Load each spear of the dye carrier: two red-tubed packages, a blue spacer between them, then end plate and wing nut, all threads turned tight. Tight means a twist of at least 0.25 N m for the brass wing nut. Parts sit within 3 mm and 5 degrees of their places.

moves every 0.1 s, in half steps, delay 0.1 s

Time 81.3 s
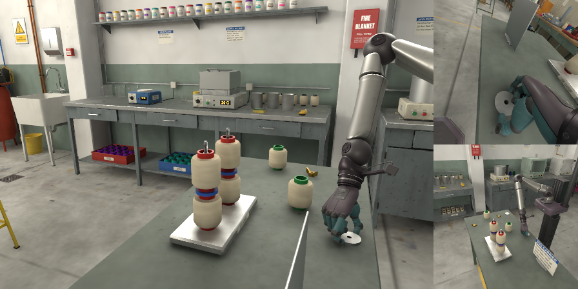C516 R582613420516597481420502440033t516514609i515580610m506544574r490541566l479540559e626495493

Rm500500497r500500497l501500497
Rt500514497i502487496m500500497r500500497
Rm500500497l501501498
Rt500514498m500500497r500500497l500500498
hold
Rt500513498m500500497r500500497l500500498
R502504502
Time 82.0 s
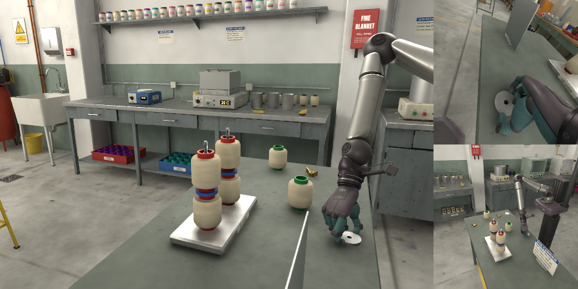C516 R582614420516597482420502440031t516515609i516579609m506544567r491540559l479540554e626495493

R502500502i502487497m500500497r499501498l500501498
R502496502
R502490500
R502478500m500501498r500501499l500501499
R502458500
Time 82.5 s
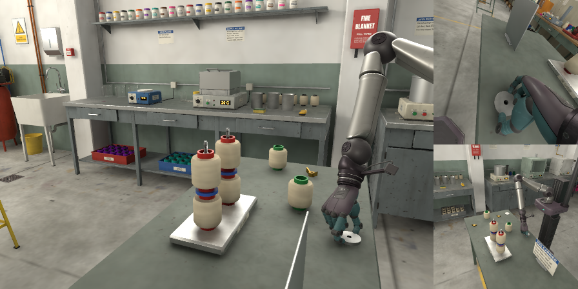C516 R582613420516597482420502440031t516515609i516579609m506544564r490541557l479541552e626494493

R494434508498504500500
R480410522500510500500t500514497r500502499
R465396541500522500500
R453392555502532498500e535374427
R447396565502542496500e534382419
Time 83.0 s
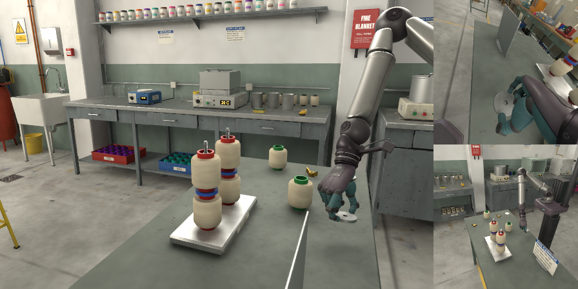C516 R578597424515597481415502447031t516515610i516578609m506545562r490543556l478542551e630478486

R441402571502546496500e528392409
R439408573500548496500e522408408
R437412577500550496500
R437414577500550496500
R433414579502548496500
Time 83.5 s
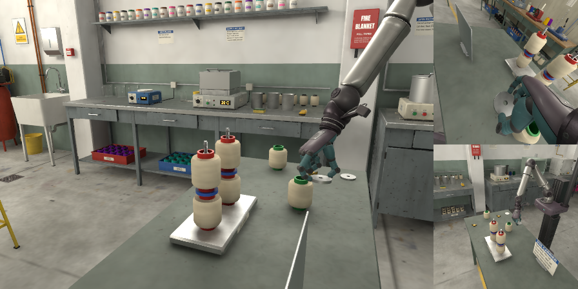C516 R566577440511597477403506478031t516515610i516578609m506545562r490543556l478542551e636456468

R431416577502548496500
R429418577502548496500
R425420575500550496500
R421422574500550496500
R417426570500550496500
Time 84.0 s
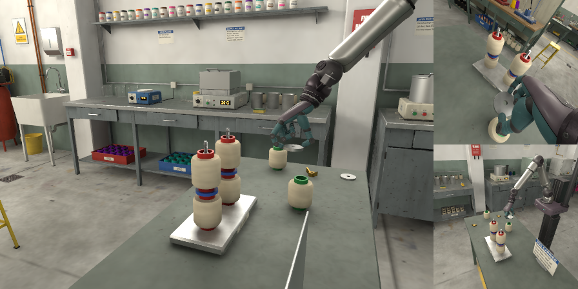C516 R550560456505596474401509514031t516515610i516578609m506545562r490543556l478542551e635447449

R413428566500548498500
R405432560500548498500
R399436552498550498500
R393446538498546496500
R388458522498538498500
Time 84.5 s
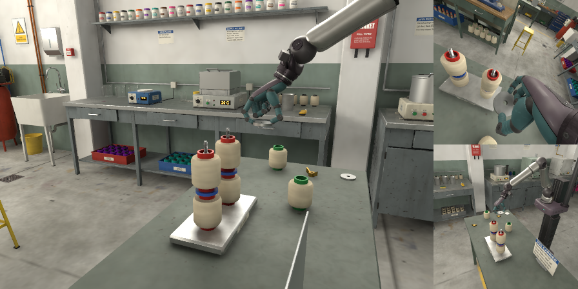C516 R530546469498596473413512547031t515515610i516578609m506545562r490543556l478542551e625448437

R398474506500526498500
R422492491500516500500
R454502485t502514497i501488498
R482504488
hold
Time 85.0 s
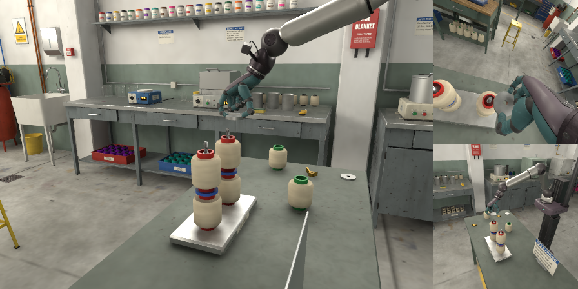C516 R512542470495596473421513560031t516515610i516578610m506545562r490543556l478542551e611457431

hold
hold
hold
R494500492500500502500
R486504482
